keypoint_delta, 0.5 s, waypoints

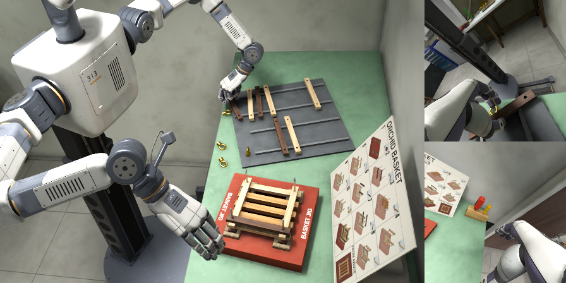R -132 770 511, 0 100 0, 87 0 -50, 96, tips 15 -12 123, 21 106 124, 4 106 125, -13 107 122, -28 104 102. L -65 1145 1395, 0 100 0, 96 0 29, 26, tips 15 -26 125, 24 -68 125, 6 -68 125, -10 -40 66, -21 -39 60. Base. Camera 1198, -9 70 71, 99 12 0

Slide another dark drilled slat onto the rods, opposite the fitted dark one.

R501500500 L501518500476500492523499506t500495499i500508501m500505500r500500500l500500500 B500499500
